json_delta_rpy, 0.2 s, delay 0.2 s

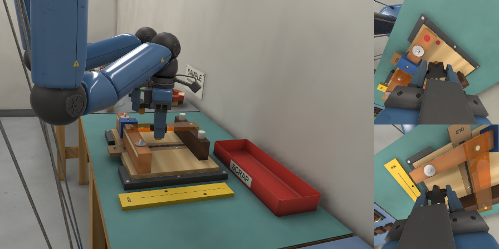R 337 -112 1007, 0 0 -100, 46 89 0, 47. L 398 117 1002, -1 0 -100, 96 26 -1, 48. Base. Camera -86 -839 1326, 55 77 -33, 83 -55 10

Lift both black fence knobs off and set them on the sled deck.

{"right": {"position": {"x": 9.9, "y": -3.0, "z": -25.3}, "rotation": {"roll": 0.2, "pitch": -0.4, "yaw": -8.7}, "grip": 0.35}, "left": {"position": {"x": 5.1, "y": -0.5, "z": -30.2}, "rotation": {"roll": -0.5, "pitch": 0.0, "yaw": -0.3}, "grip": 0.36}}
